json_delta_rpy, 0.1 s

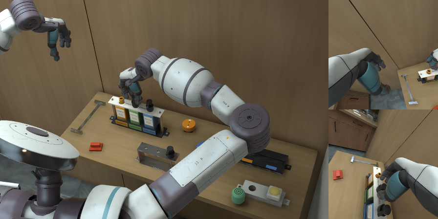R 735 -82 167, 0 0 -100, 64 77 0, 39, tips 21 28 154, 34 87 154, 9 87 154. L 741 178 375, 0 0 -100, -100 0 0, 64, tips 21 -16 153, 34 -100 155, 9 -100 155. Camera -487 -535 1301, 70 19 -68, 20 -98 -7

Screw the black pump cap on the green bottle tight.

{"right": {"position": {"x": 0.3, "y": -1.8, "z": 0.0}, "grip": 0.32}}
